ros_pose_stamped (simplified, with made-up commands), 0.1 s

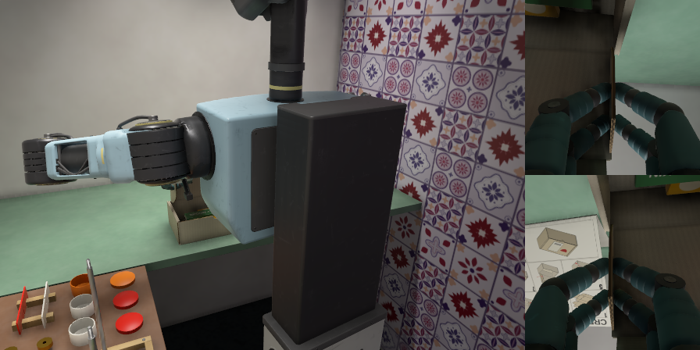R 480 -112 165, 77 -14 -62, 19 98 1, 0, tips 18 -7 130, 19 5 130, -19 6 131, -19 -7 130. L 502 91 167, 79 -2 -62, 1 100 -1, 0, tips 19 6 130, 19 -7 131, -19 -8 130, -19 5 130. Base. Camera -526 389 607, 80 -47 -37, -50 -86 1
right_pose: {position: {x: 0.4802, y: -0.1121, z: 0.1654}, orientation: {x: 0.091, y: 0.895, z: -0.036, w: 0.435}}
right_gripper: {position: 0.0000}
right_thumb: {thumb_x: 0.0185, thumb_y: -0.0071, thumb_z: 0.1304}
right_index: {index_x: 0.0186, index_y: 0.0055, index_z: 0.1302}
right_middle: {middle_x: -0.0186, middle_y: 0.0060, middle_z: 0.1308}
right_ring: {ring_x: -0.0186, ring_y: -0.0067, ring_z: 0.1301}
left_pose: {position: {x: 0.5022, y: 0.0913, z: 0.1675}, orientation: {x: 0.002, y: 0.899, z: -0.009, w: 0.439}}
left_gripper: {position: 0.0000}
left_thumb: {thumb_x: 0.0188, thumb_y: 0.0059, thumb_z: 0.1303}
left_index: {index_x: 0.0186, index_y: -0.0066, index_z: 0.1306}
left_middle: {middle_x: -0.0186, middle_y: -0.0076, middle_z: 0.1301}
left_ring: {ring_x: -0.0186, ring_y: 0.0052, ring_z: 0.1302}
base: {forward: 0.0000, left: 0.0000, turn_left: 0.000}

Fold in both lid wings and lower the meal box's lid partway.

right_pose: {position: {x: 0.4603, y: -0.1085, z: 0.1497}, orientation: {x: 0.095, y: 0.836, z: -0.036, w: 0.539}}
right_thumb: {thumb_x: 0.0185, thumb_y: 0.0133, thumb_z: 0.1196}
right_index: {index_x: 0.0186, index_y: -0.0228, index_z: 0.1115}
right_middle: {middle_x: -0.0186, middle_y: -0.0237, middle_z: 0.1111}
right_ring: {ring_x: -0.0186, ring_y: 0.0203, ring_z: 0.1126}
left_pose: {position: {x: 0.4826, y: 0.0928, z: 0.1517}, orientation: {x: -0.007, y: 0.841, z: -0.019, w: 0.540}}
left_gripper: {position: 0.0001}
left_thumb: {thumb_x: 0.0188, thumb_y: -0.0140, thumb_z: 0.1188}
left_index: {index_x: 0.0186, index_y: 0.0225, index_z: 0.1110}
left_middle: {middle_x: -0.0186, middle_y: 0.0203, middle_z: 0.1119}
left_ring: {ring_x: -0.0186, ring_y: -0.0212, ring_z: 0.1121}
base: {forward: 0.0001, left: -0.0001, turn_left: 0.000}
